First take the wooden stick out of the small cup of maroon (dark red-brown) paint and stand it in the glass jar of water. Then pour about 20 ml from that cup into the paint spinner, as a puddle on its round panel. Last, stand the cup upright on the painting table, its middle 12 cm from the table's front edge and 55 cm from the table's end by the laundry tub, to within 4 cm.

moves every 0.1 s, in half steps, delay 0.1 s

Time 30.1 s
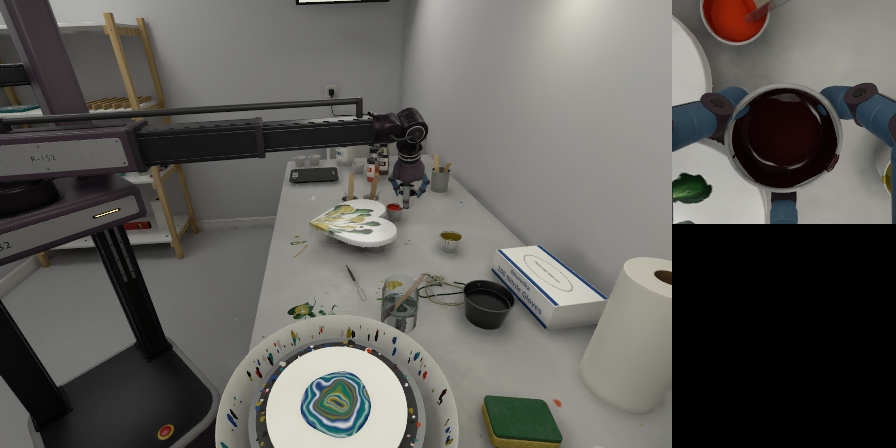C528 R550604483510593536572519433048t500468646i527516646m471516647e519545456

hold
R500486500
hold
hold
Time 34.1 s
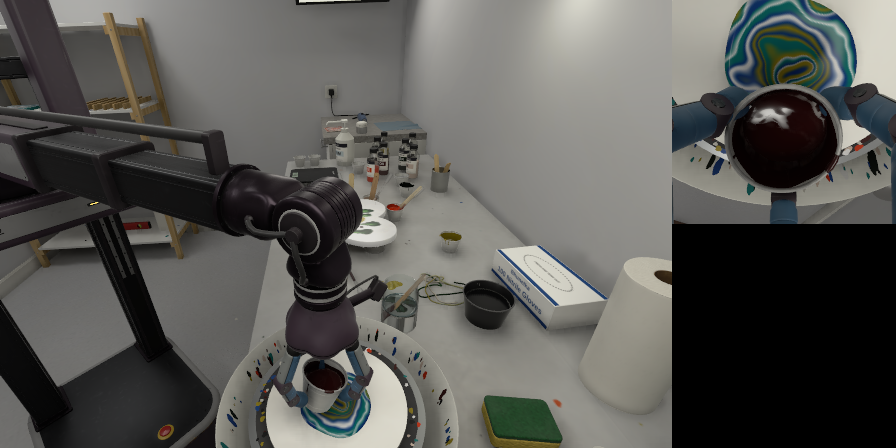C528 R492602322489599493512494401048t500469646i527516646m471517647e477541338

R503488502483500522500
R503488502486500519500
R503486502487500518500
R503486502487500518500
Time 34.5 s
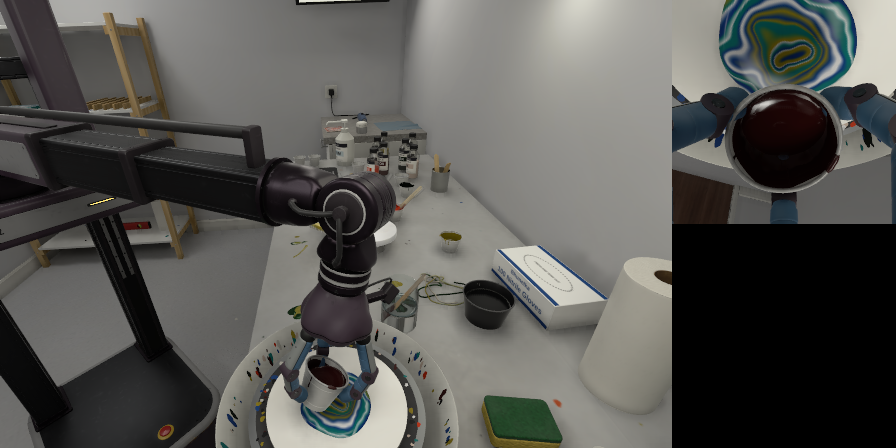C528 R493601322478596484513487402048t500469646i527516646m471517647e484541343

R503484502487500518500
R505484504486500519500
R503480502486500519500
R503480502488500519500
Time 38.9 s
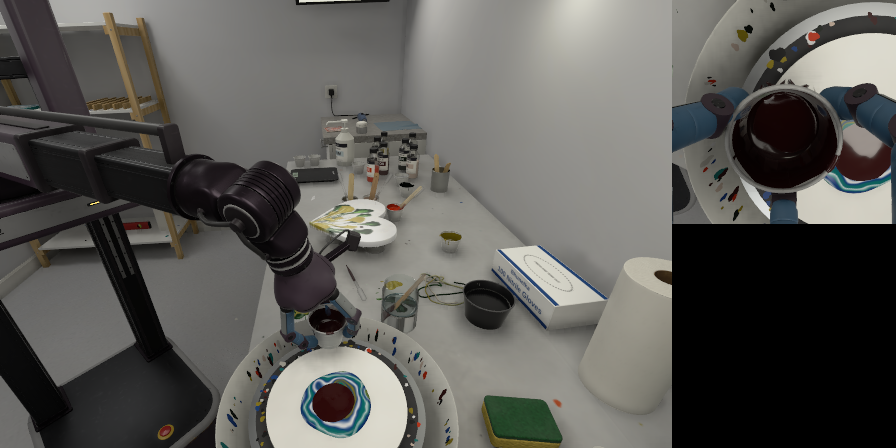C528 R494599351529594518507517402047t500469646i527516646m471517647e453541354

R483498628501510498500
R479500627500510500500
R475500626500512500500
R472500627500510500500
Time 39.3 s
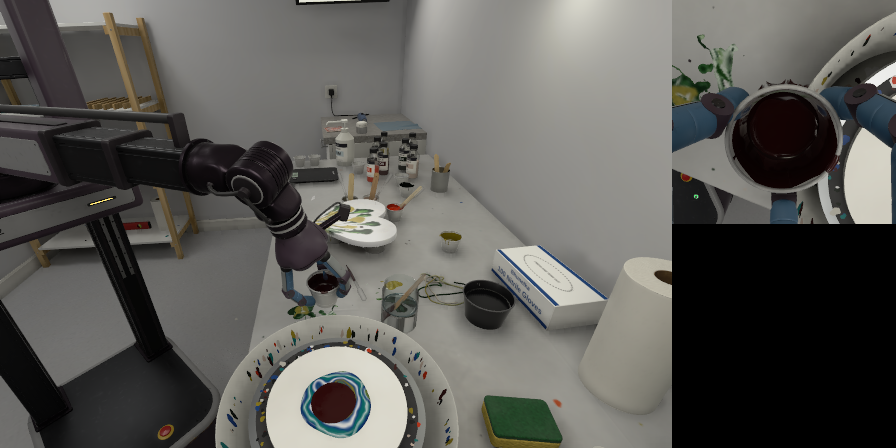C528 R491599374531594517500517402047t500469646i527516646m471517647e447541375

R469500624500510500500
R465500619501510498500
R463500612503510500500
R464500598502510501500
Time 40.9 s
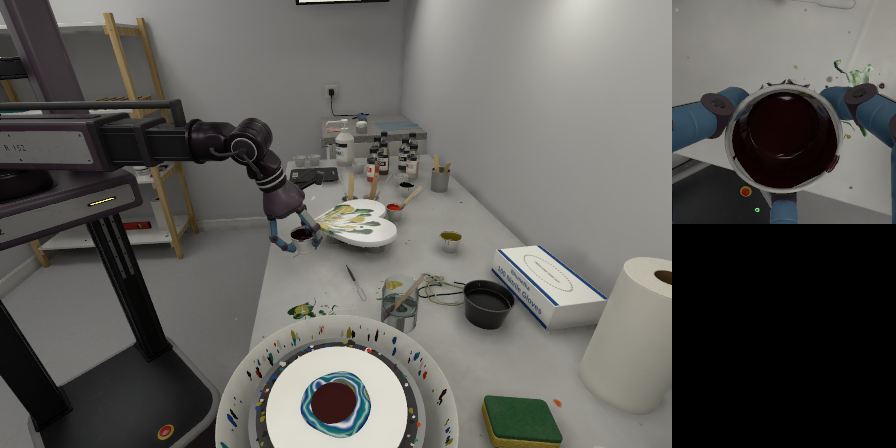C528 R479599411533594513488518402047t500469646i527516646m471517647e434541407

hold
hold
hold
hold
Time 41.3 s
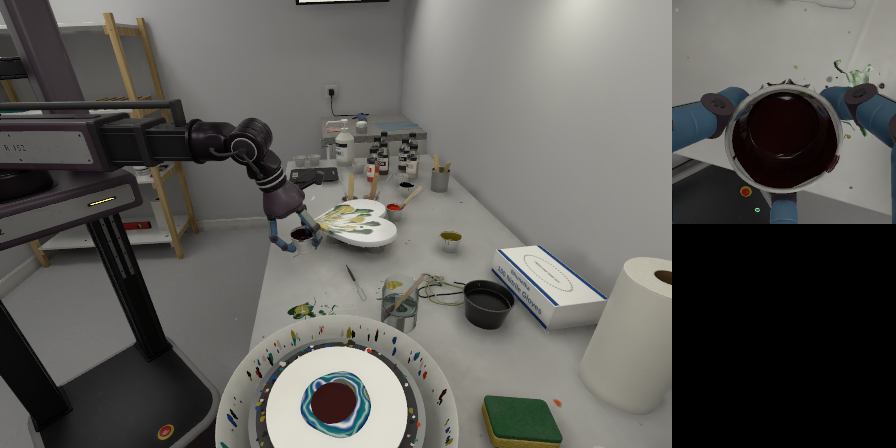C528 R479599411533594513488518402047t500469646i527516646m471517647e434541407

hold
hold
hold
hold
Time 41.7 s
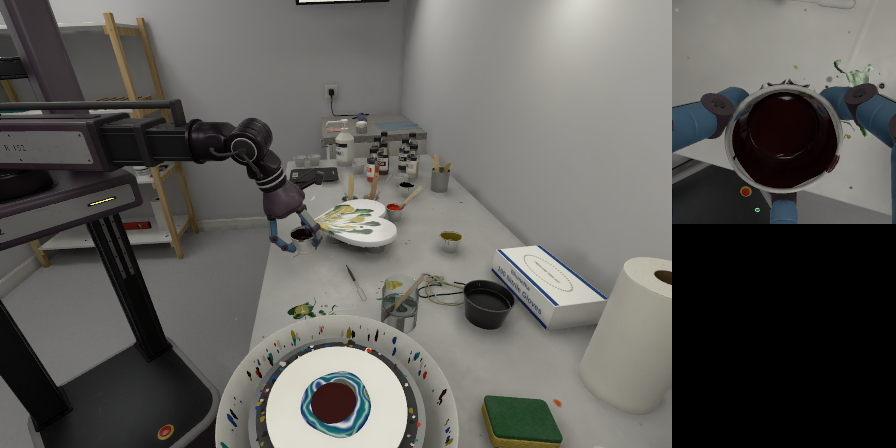C528 R479599411533594513488518402047t500469646i527516646m471517647e434541407

hold
hold
hold
hold
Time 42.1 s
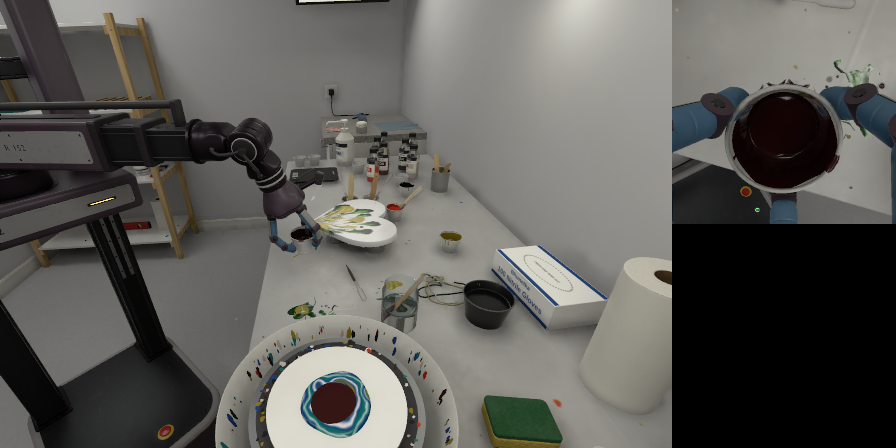C528 R479599411533594513488518402047t500469646i527516646m471517647e434541407

hold
hold
hold
hold
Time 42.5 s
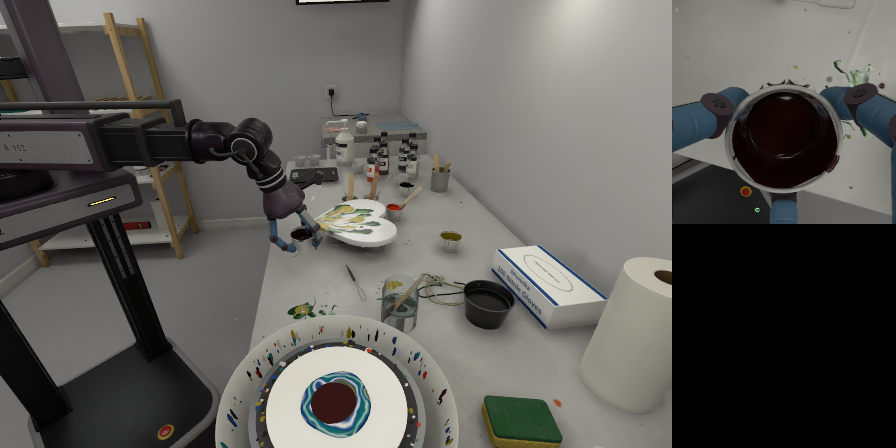C528 R479599411533594513488518402047t500469646i527516646m471517647e434541407

hold
hold
hold
hold
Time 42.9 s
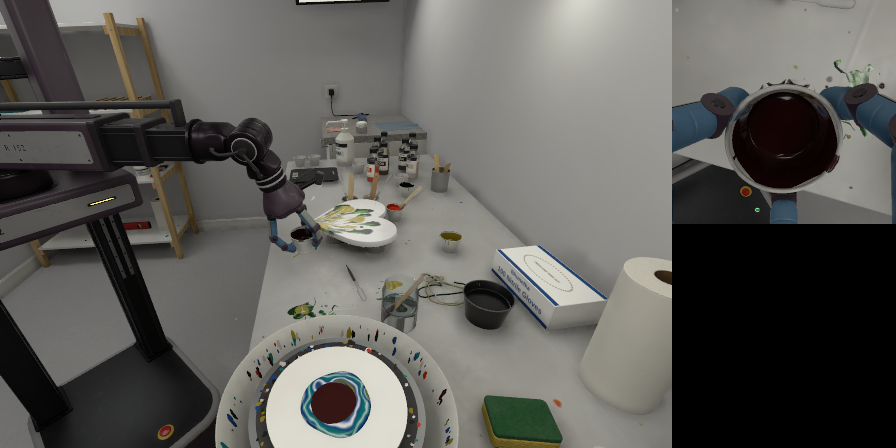C528 R479599411533594513488518402047t500469646i527516646m471517647e434541407

hold
hold
hold
hold
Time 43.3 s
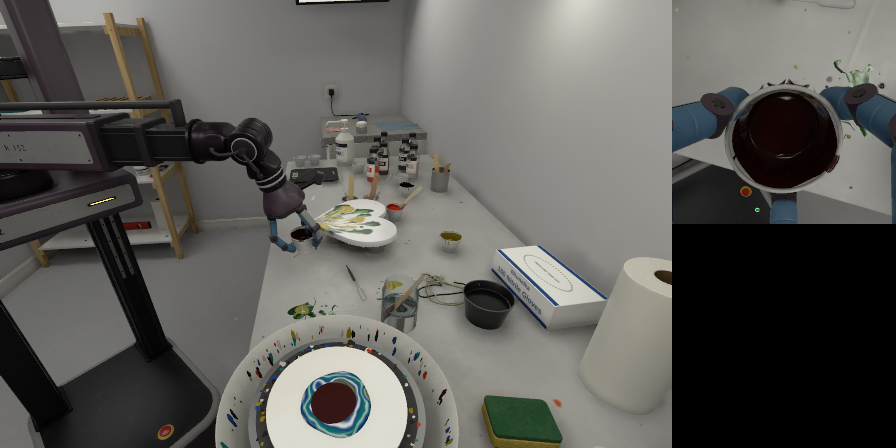C528 R479599411533594513488518402047t500469646i527516646m471517647e434541407

hold
hold
hold
hold
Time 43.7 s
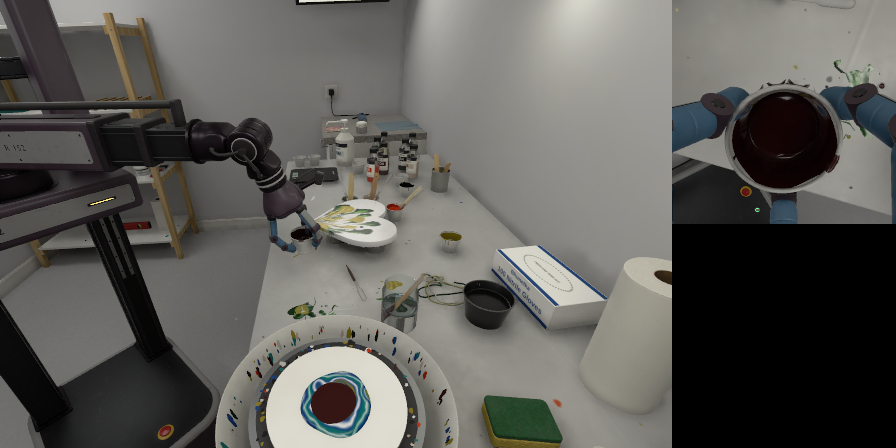C528 R479599411533594513488518402047t500469646i527516646m471517647e434541407

hold
hold
hold
hold
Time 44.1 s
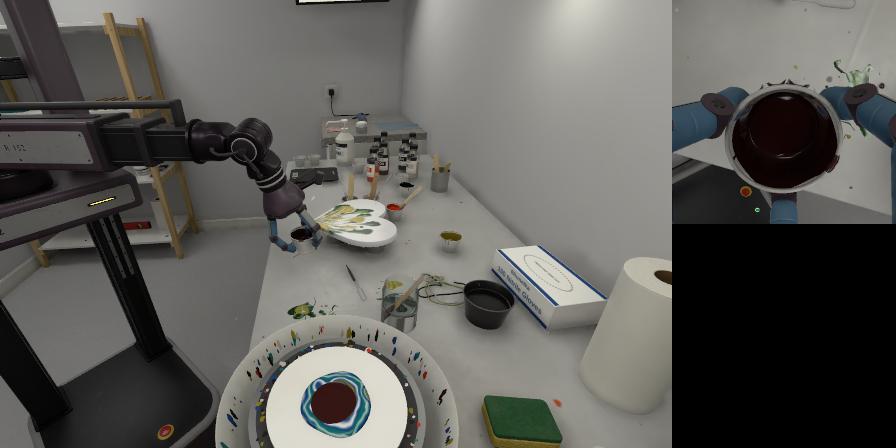C528 R479599411533594513488518402047t500469646i527516646m471517647e434541407

hold
hold
hold
hold
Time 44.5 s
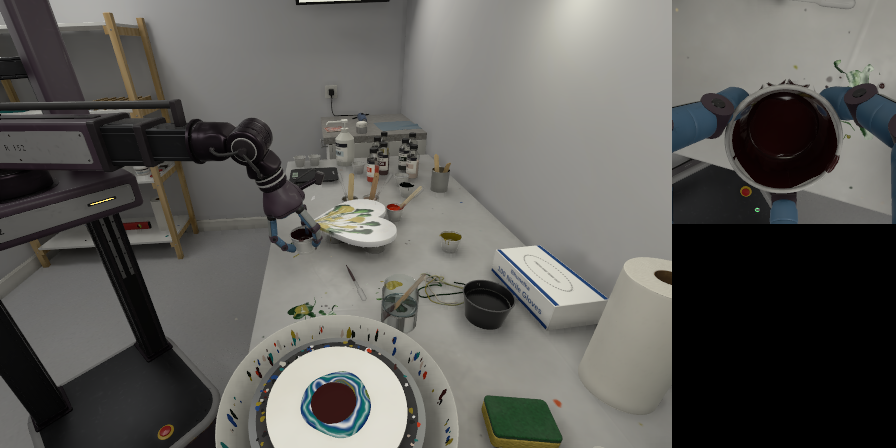C528 R479599411533594513488518402047t500469646i527516646m471517647e434541407

hold
hold
hold
hold
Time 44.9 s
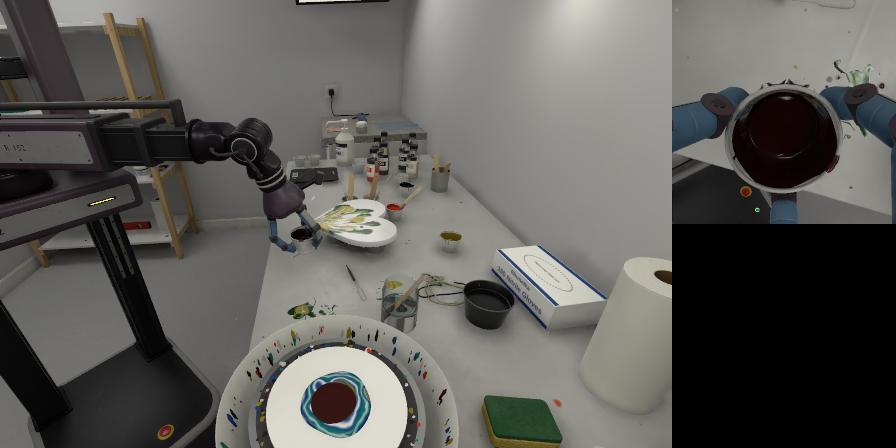C528 R479599411533594513488518402047t500469646i527516646m471517647e434541407

hold
hold
hold
hold
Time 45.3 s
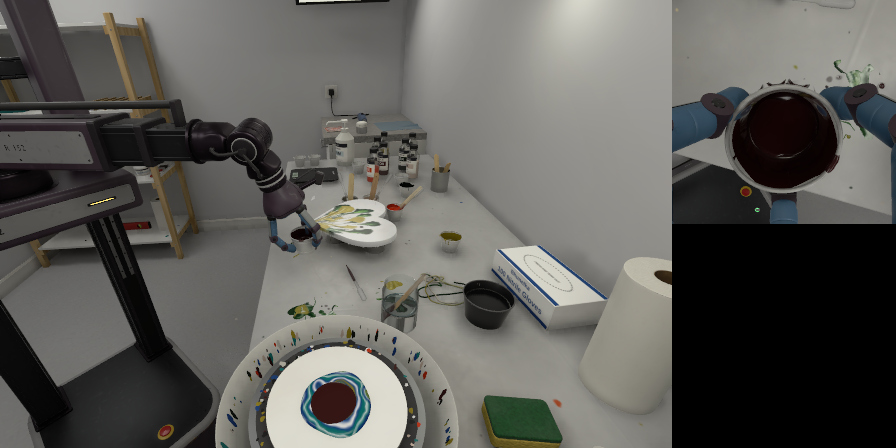C528 R479599411533594513488518402047t500469646i527516646m471517647e434541407

hold
hold
hold
hold
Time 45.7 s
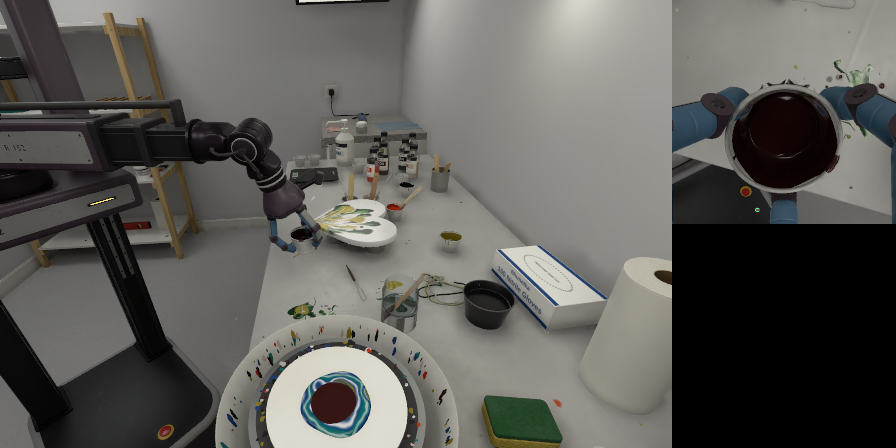C528 R479599411533594513488518402047t500469646i527516646m471517647e434541407

hold
hold
hold
hold
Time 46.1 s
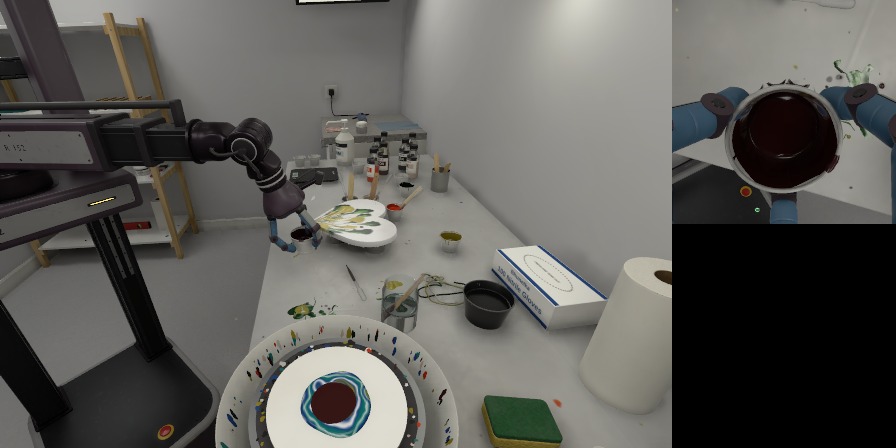C528 R479599411533594513488518402047t500469646i527516646m471517647e434541407

hold
hold
hold
hold
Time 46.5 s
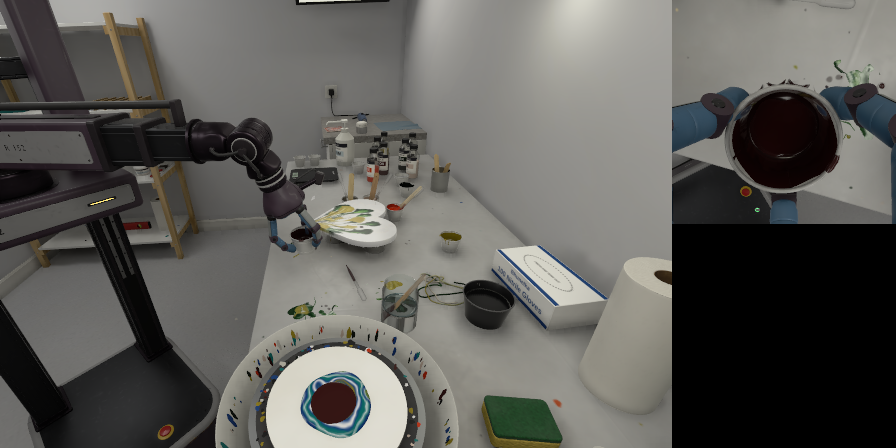C528 R479599411533594513488518402047t500469646i527516646m471517647e434541407

hold
hold
hold
hold
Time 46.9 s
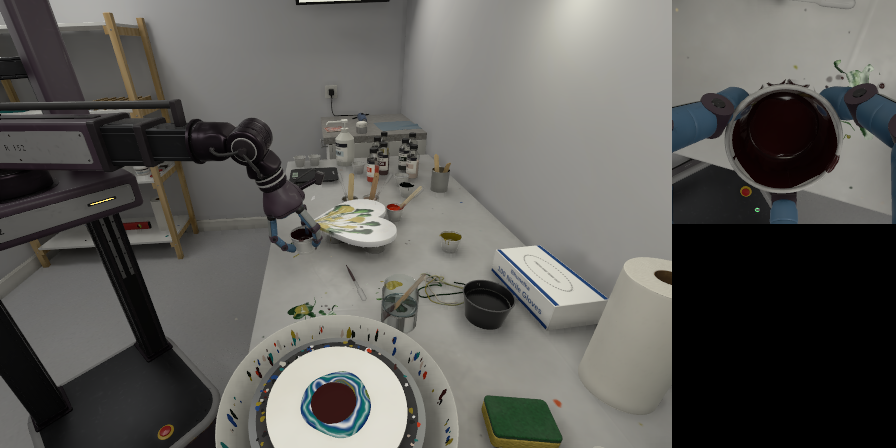C528 R479599411533594513488518402047t500469646i527516646m471517647e434541407

hold
hold
hold
hold
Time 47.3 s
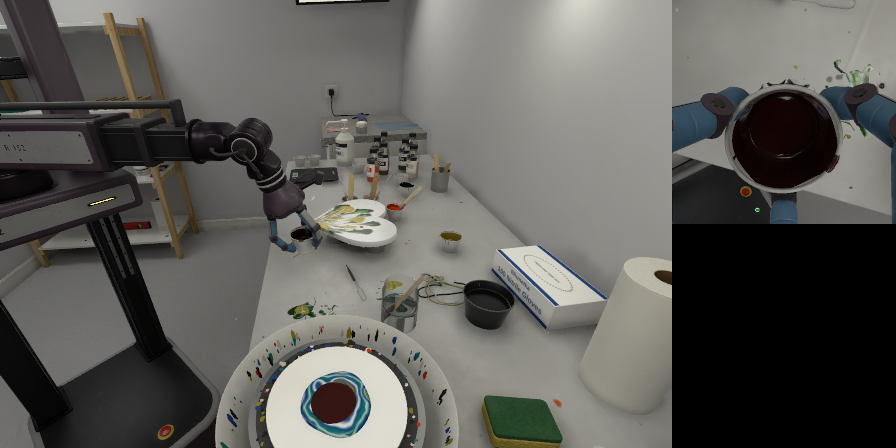C528 R479599411533594513488518402047t500469646i527516646m471517647e434541407

hold
hold
R508498479500498500500
R517498458500496500500
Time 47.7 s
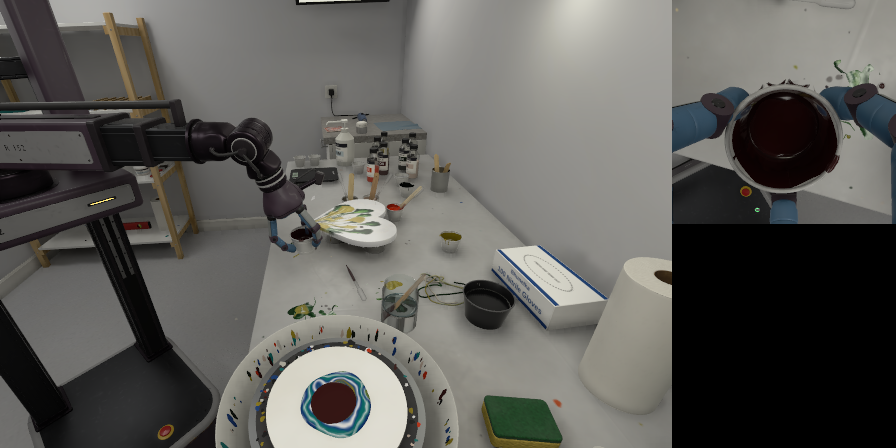C528 R479599411533594513488518402047t500469646i527516646m471517647e434541406

R528498426500492500500
R535500404500490500500
R540500385500490500500
R538500373500490500500
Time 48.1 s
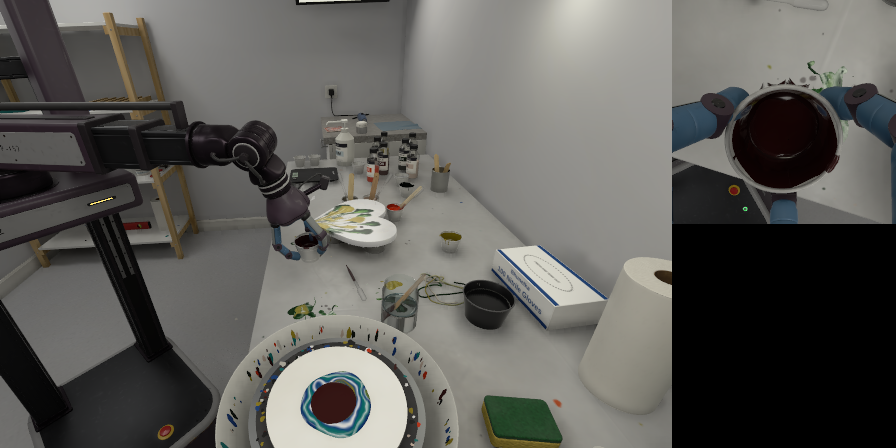C528 R484599396532594515494518402047t500469646i527516646m471517647e440541393

R536500369500490500500
R530500367500488500500
R526500367500488500500
R523500364498488499500
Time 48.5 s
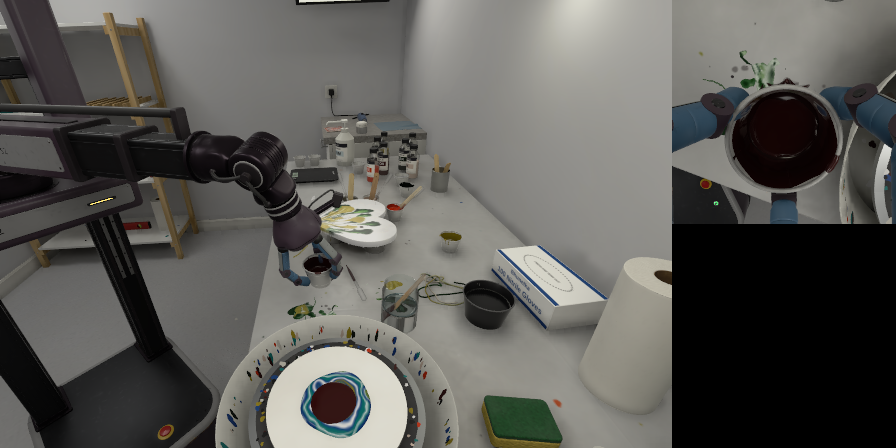C528 R490599373531593517500518402047t500469646i527516646m471517647e448541371

R519500366498490499500
R514502365499490502500
R510506364496490505500
R506510366492490511500
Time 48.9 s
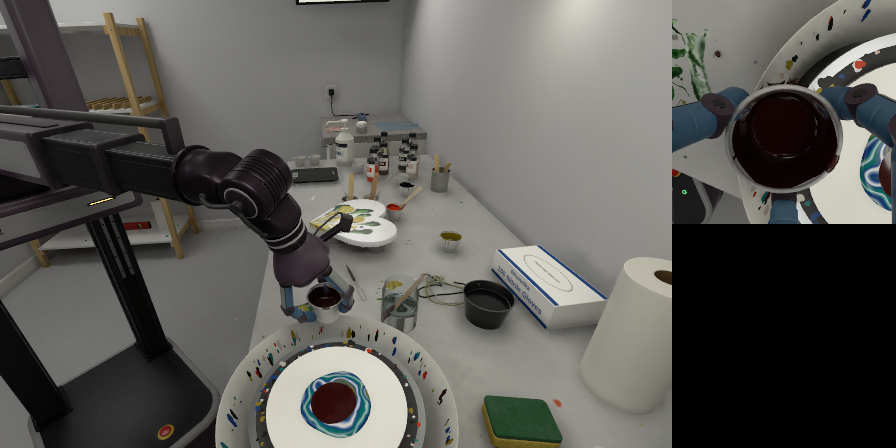C528 R493599349529594519507517402047t500469646i527516646m471517647e453541350

R503516380484490521500
R501518396479492531500
R500516417475494536500
R498512436474496538500
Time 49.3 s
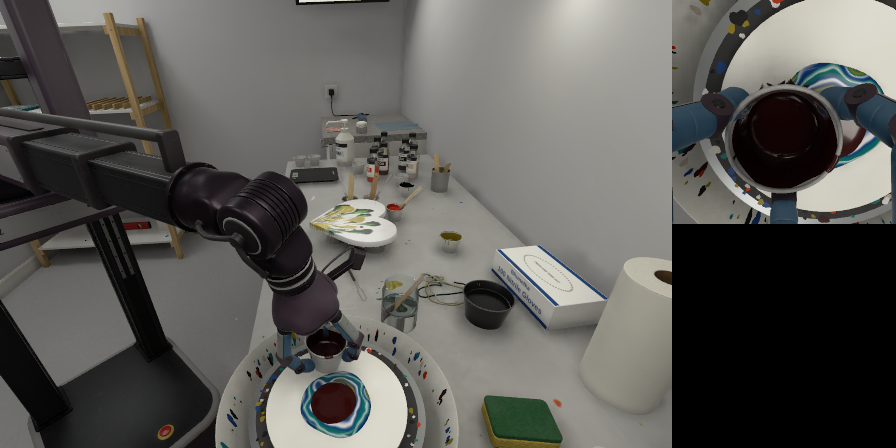C528 R493602330514599509510508401047t500469646i527516646m471517647e463541337

R498506456474496538500
R500500470473498539500
R503492482471498538500
R504486491471500538500
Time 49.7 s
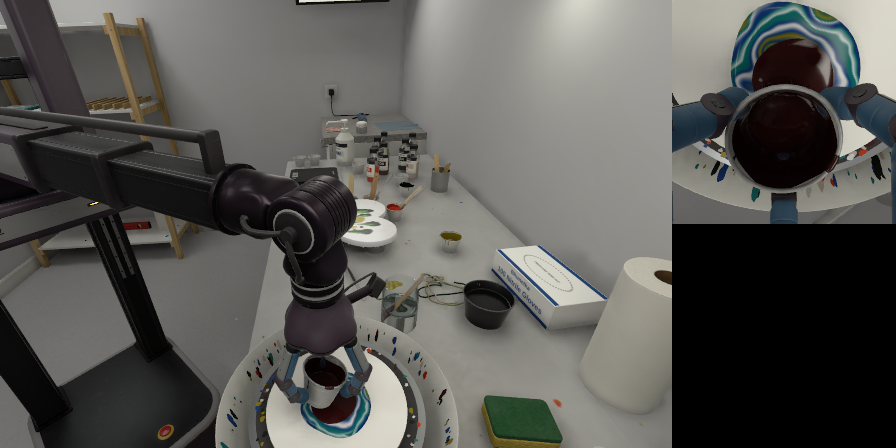C528 R492603323493600496511496401047t500469646i527516646m471517647e476541339

R504478498472500537500
R506474502472500537500
R505474504477500530500
R506476505481500526500
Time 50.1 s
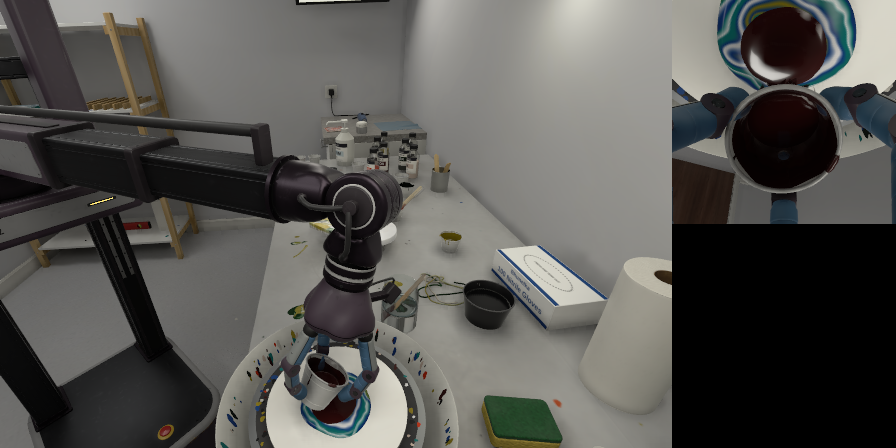C528 R493599322472594479514482403047t500469646i527516646m471517647e488541346

R503478502486500522500
R505478504487500520500
R505478504488500519500
R503478502488500516500
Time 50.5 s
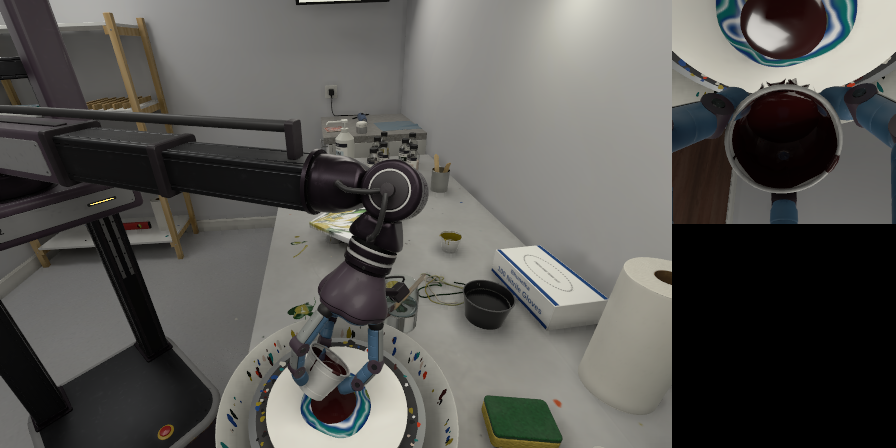C528 R493595323460587471517475405047t500469646i527516646m471517647e495541351

R503478502489500514500
R503482502490500513500
R503484502493500510500
R502488501495500506500
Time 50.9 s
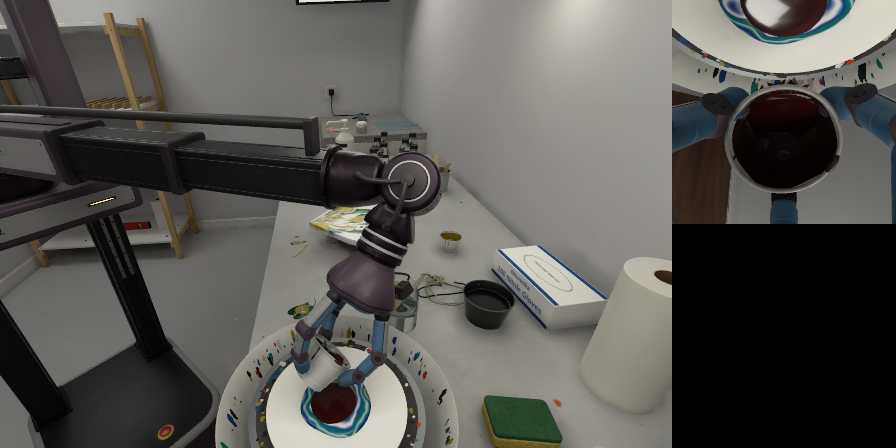C528 R493591323453581465519471406047t500469646i527516646m471517647e499541353

hold
hold
hold
hold
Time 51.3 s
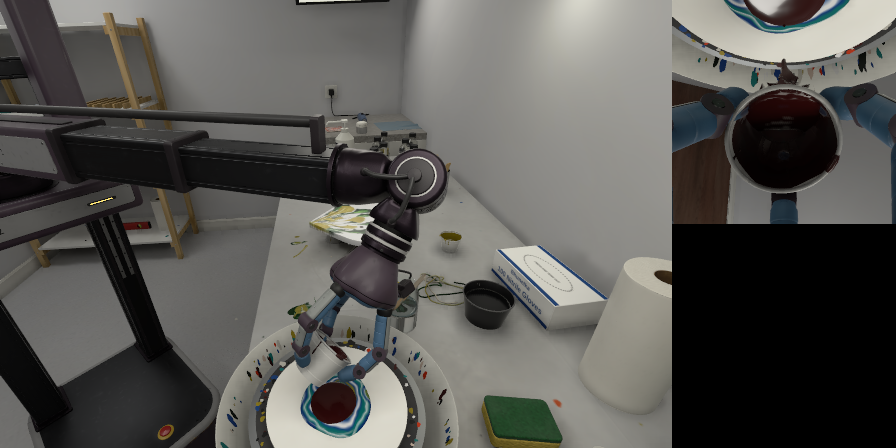C528 R493590323451579464520470407047t500469646i527516646m471517647e500541354

hold
hold
hold
hold
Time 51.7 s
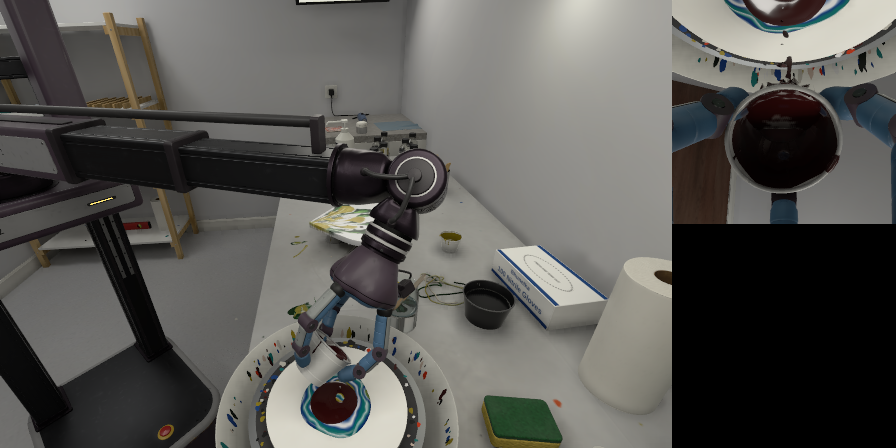C528 R494590323451579464520470407047t500469646i527516646m471517647e500541354

hold
hold
hold
hold
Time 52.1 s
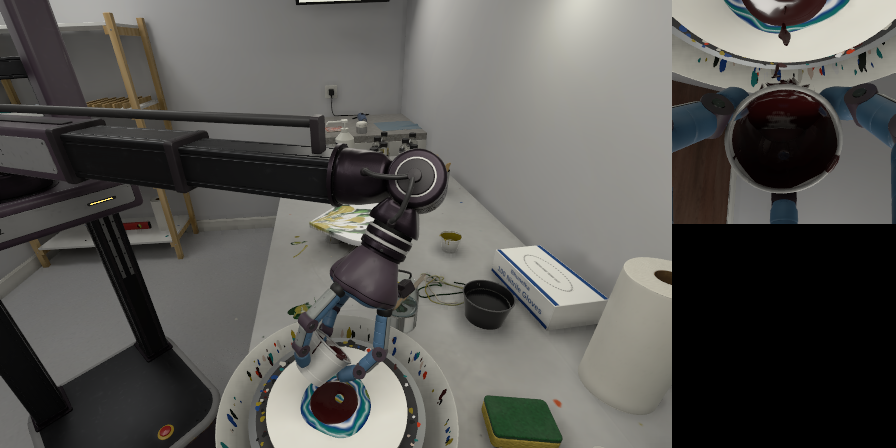C528 R494590323451579464520470407047t500469646i527516646m471517647e500541354

hold
hold
R501510498505500494500
R501522496511500486500
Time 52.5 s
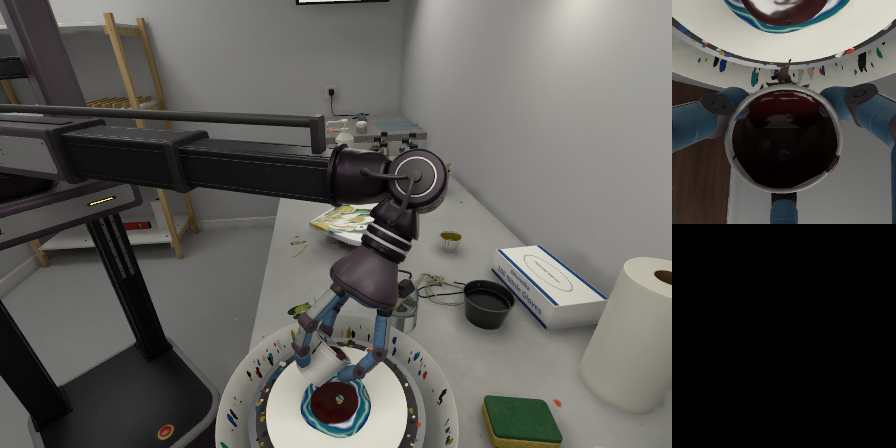C528 R494590323451580464520470407047t500469646i527516646m471517647e500541354

R498534493518500476500
R495540494523500470500
R494540495527500465500
R494538495528500463500
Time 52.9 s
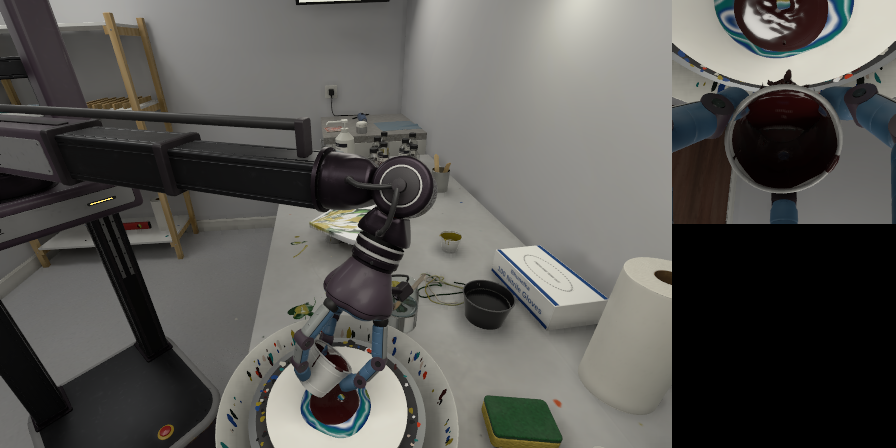C528 R494596322463589473516478404047t500469646i527516646m471517647e492541347

R494532495526500462500
R494526498526500462500
R495518506525500464500
R496512515527502465500
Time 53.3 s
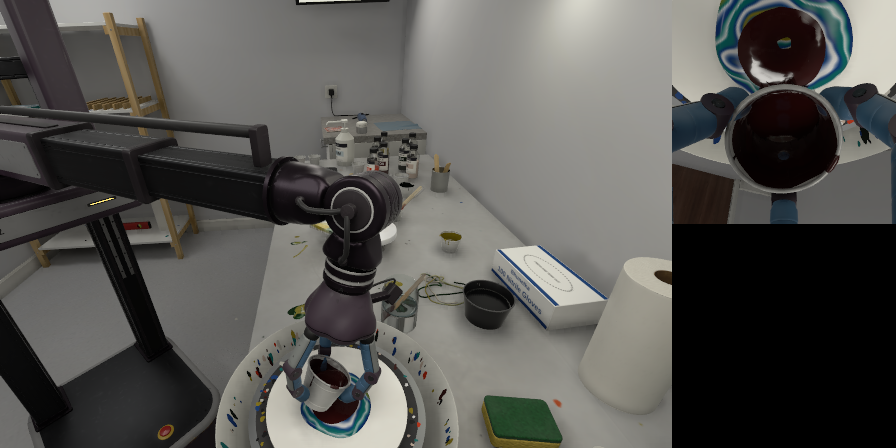C528 R493602322484598489512490401047t500469646i527516646m471517647e479541340

R498506529528502463500
R498500539526504462500
R499492554526504462500
R500486570525506464500
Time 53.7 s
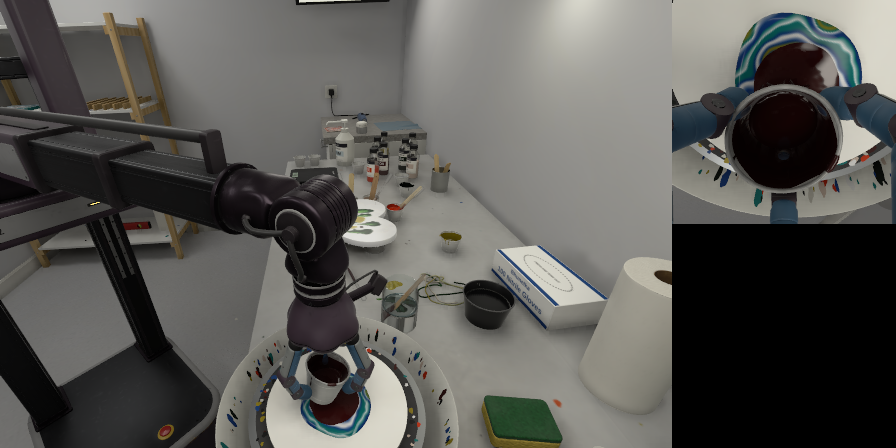C528 R493603328506600505510504401047t500469646i527516646m471517647e466541338

R500482590524506465500
R499480607521508469500
R495484622514510478500
R491492628508510489500
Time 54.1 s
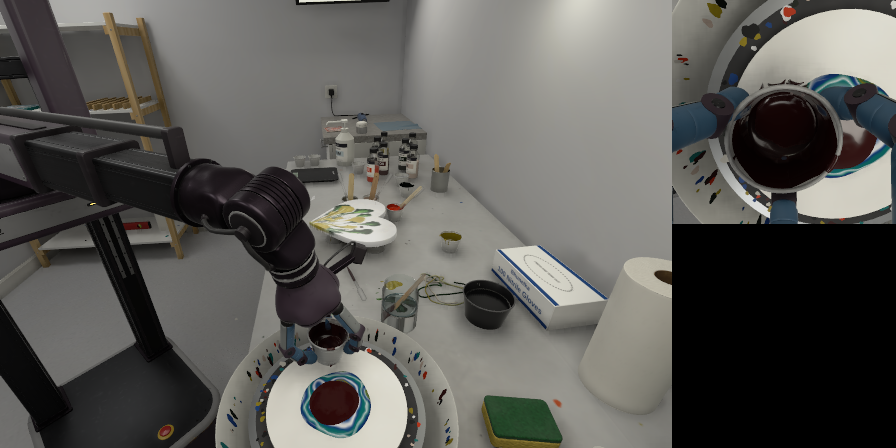C528 R494600344526595517508516402047t500469646i527516646m471517647e455541348

R488498632504510495500
R484500631501510498500
R479500630500512500500
R475500629500512500500
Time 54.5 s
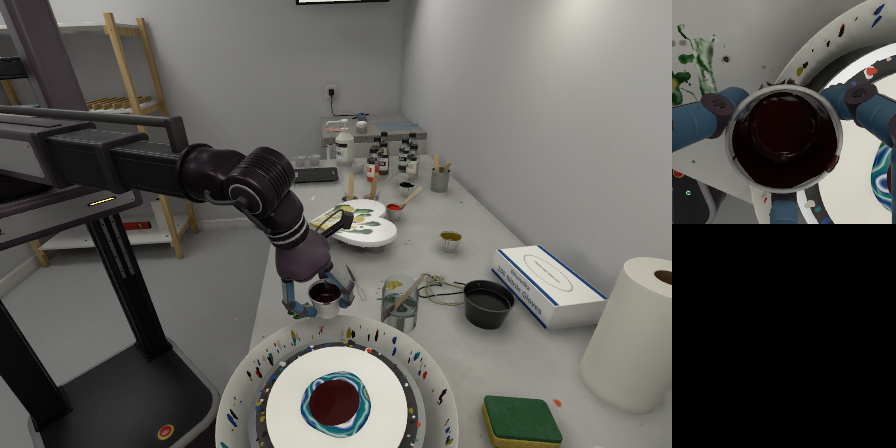C528 R491599370531594517501517402047t500469646i527516646m471517647e449541369

R471500628500512500500
R467500626500510500500
R465498622501510498500
R463498615501510498500
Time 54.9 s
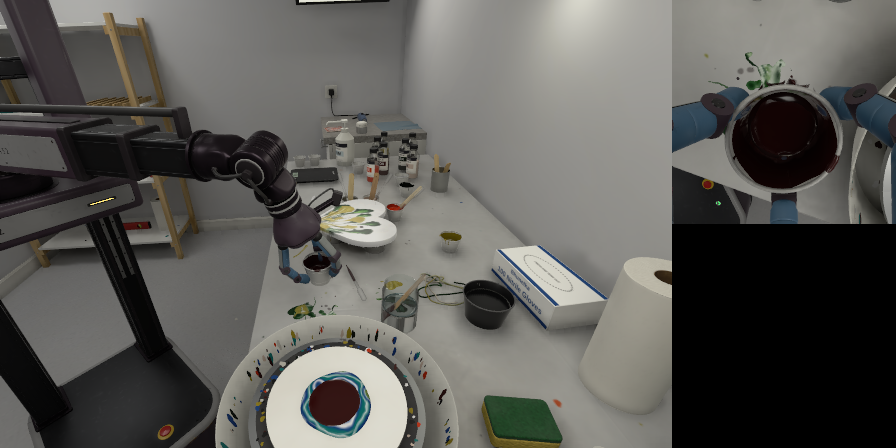C528 R487599389532594515495517402047t500469646i527516646m471517647e442541389

R465500599501510498500
R469500584502508501500
R475500563502506501500
R482500547
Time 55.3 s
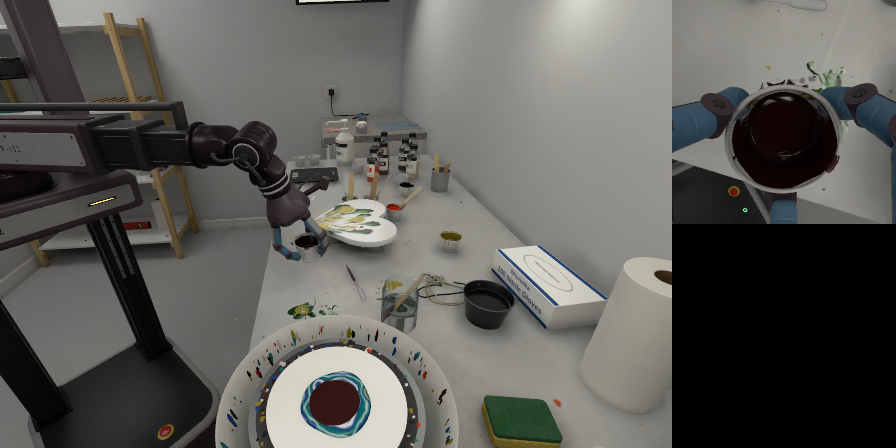C528 R481599407533594513490518402047t500469646i527516646m471517647e435541403

R489500527500502500500
hold
hold
hold
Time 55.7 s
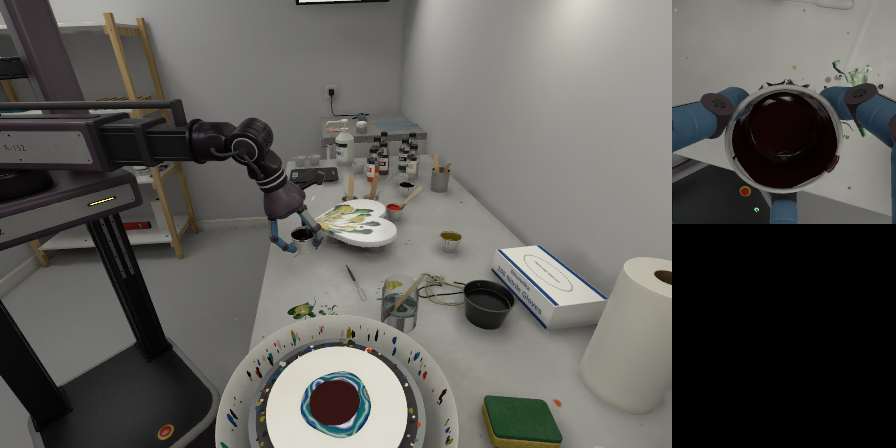C528 R479599411533594513488517402047t500469646i527516646m471517647e434541407

hold
hold
R498502499
R498512499e497514500
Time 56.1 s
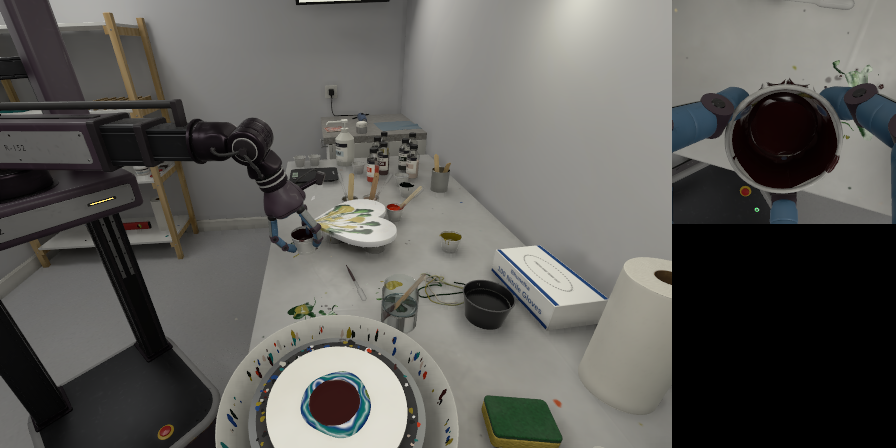C528 R479599411533594513488518402047t500469646i527516646m471517647e434541406

R500528500e499530502
R500546500e502542501
R500562500e506552502
R500570500e508556503
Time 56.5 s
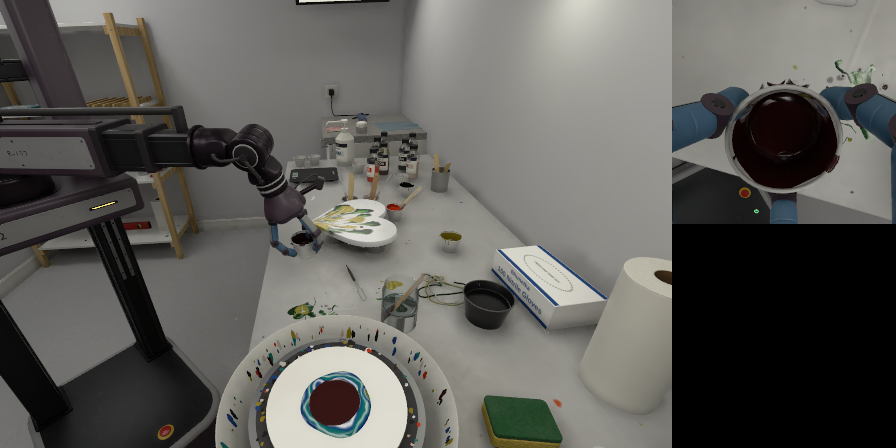C528 R479604411533594513488518402047t500469646i527516646m471517647e434548406

R500570500e506556502
R500566500e502556501
R500564500e500556500
R500566500e500556500
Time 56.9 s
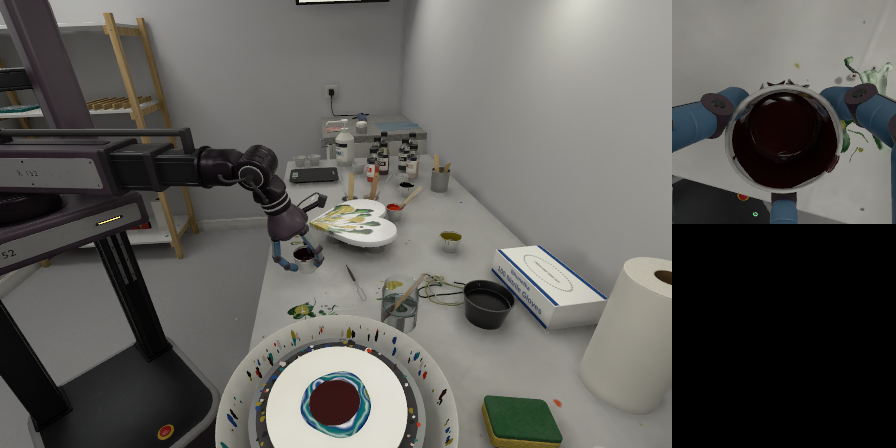C528 R479614411531594512488517402047t500469646i527516646m471517647e435558407

R500566500e502556501
R500566500e500556500
R500562500e497556500
R500552500e493554500
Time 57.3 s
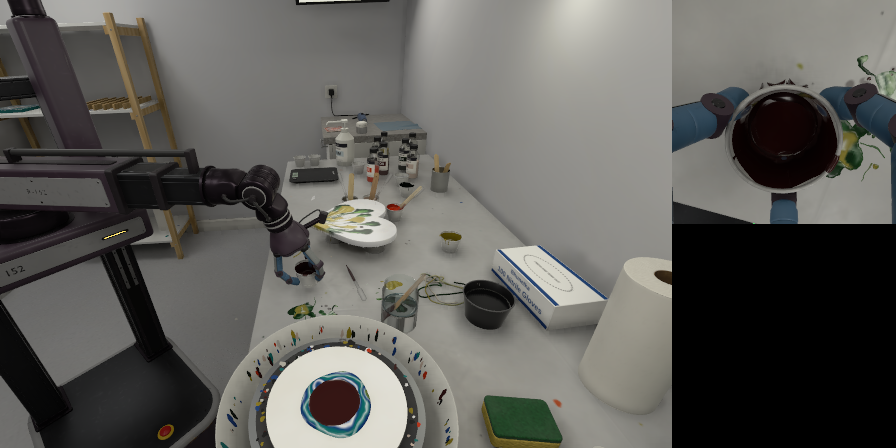C528 R479626411531594512488517402047t500469646i527516646m471517647e435568407

R500536500e494538498
hold
hold
hold
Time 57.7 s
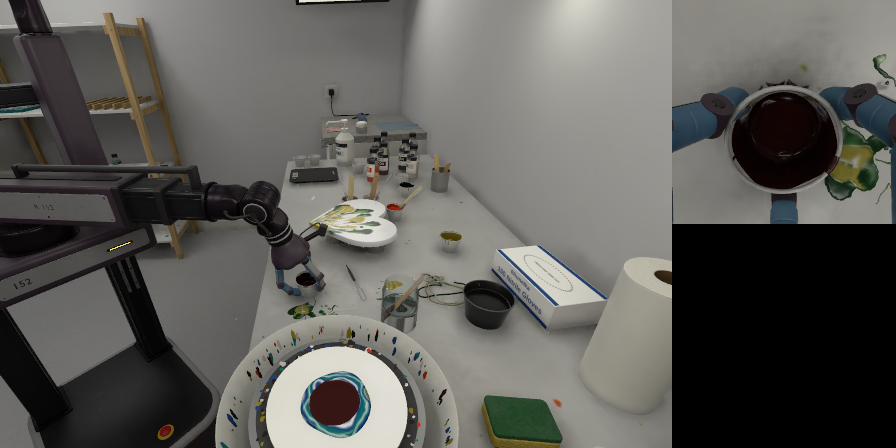C528 R479630411533594513488518402047t500469646i526515646m472516646e434573406

Rt500505499i494497498m506496498
Rt500502500i498499500m502499500
Rt500499500i501500500m499500500
Rt500499500i501501500m499501500
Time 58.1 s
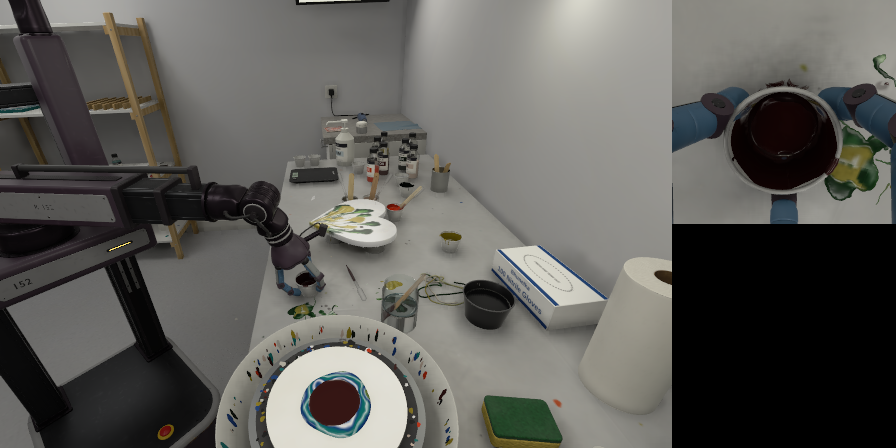C528 R479630411533594513488518402048t500468646i527516646m471517647e434573406

Rt500498500i502501500m499501500
Rt500498500i502501500m498501500
Rt500494500i505503500m495503500
Rt500489500i510506500m491505500
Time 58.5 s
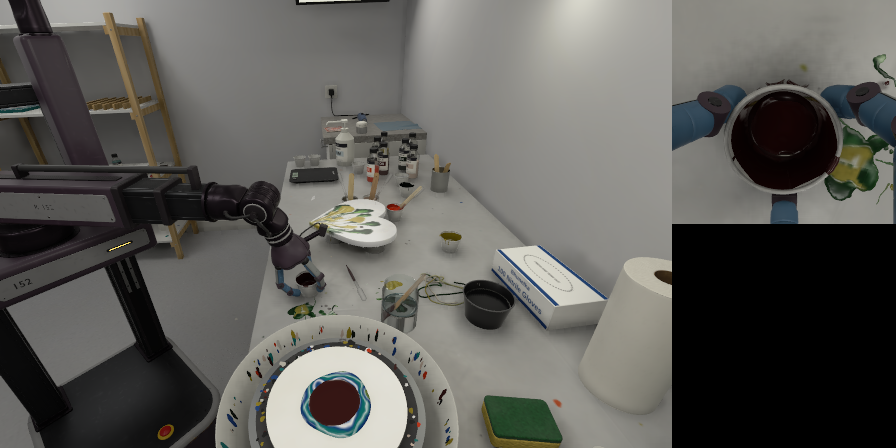C528 R479630411533594513488518402053t500466646i529517646m469518647e434573406

Rt500488500i511506500m490505500
hold
hold
Ri502501500
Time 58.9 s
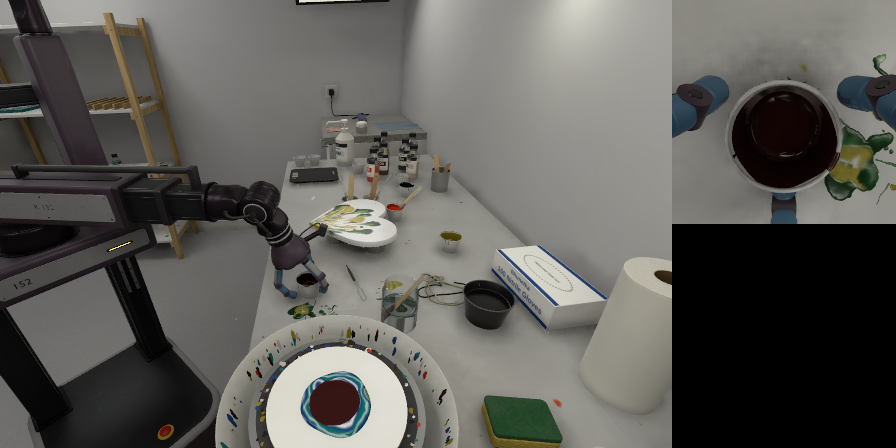C528 R479630411533594513488518402077t500453646i540523646m460523647e434573406

Ri501501500
hold
hold
R500496500
